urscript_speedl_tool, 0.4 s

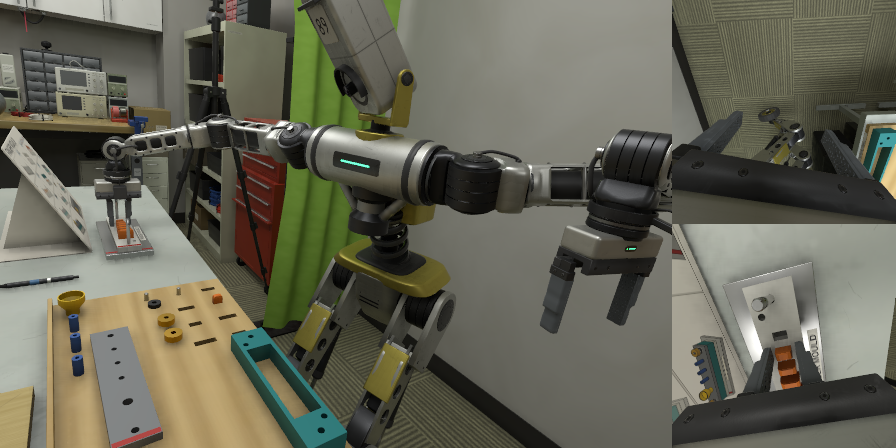R -584 398 1084, 0 100 0, 82 0 57, 31. L 354 235 453, 0 100 0, -95 0 -32, 110. Base. Camera 441, 3 30 95, 99 -11 0

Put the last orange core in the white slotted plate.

speedl(in_tool([-0.023, 0.005, -0.141, 0.00, 0.00, 0.00]), a=5) # right
rq_move(184) # right
speedl(in_tool([0.000, 0.000, 0.000, 0.00, 0.00, 0.00]), a=5) # left
rq_move(0) # left
set_base([0.000, 0.000, 0.000])
